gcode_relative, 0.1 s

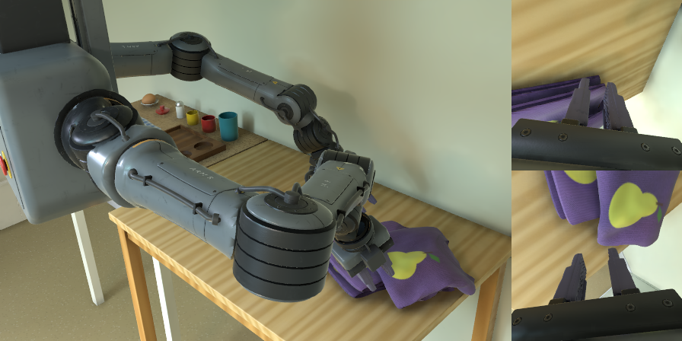R 433 -386 105, 46 1 -89, 88 -14 45, 32. L 617 -149 74, 42 -41 -81, 86 -12 50, 22. Base. Camera -162 -980 777, 45 76 -47, 85 -53 -5

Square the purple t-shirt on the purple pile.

T1 G91 G1 X4.3 Y10.8 Z0.8 A-0.1 B0.9 C-0.3 S32.5
